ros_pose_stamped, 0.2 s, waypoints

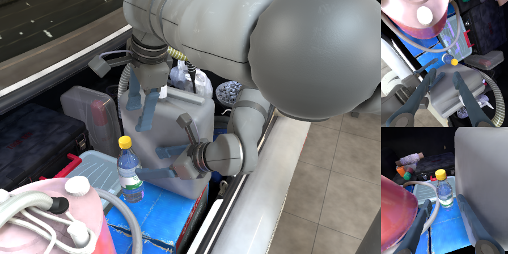R 648 20 341, 81 -28 -52, -32 -95 0, 70. L 656 51 513, 25 -13 -96, 57 -78 26, 46. Camera 440 584 922, 15 -77 -62, -98 -19 0
right_pose: {position: {x: 0.6484, y: 0.0200, z: 0.3406}, orientation: {x: 0.859, y: -0.143, z: 0.485, w: 0.080}}
right_gripper: {position: 0.0704}
left_pose: {position: {x: 0.6560, y: 0.0506, z: 0.5133}, orientation: {x: 0.937, y: 0.317, z: 0.099, w: 0.104}}
left_gripper: {position: 0.0458}

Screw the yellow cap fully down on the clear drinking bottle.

finished: true
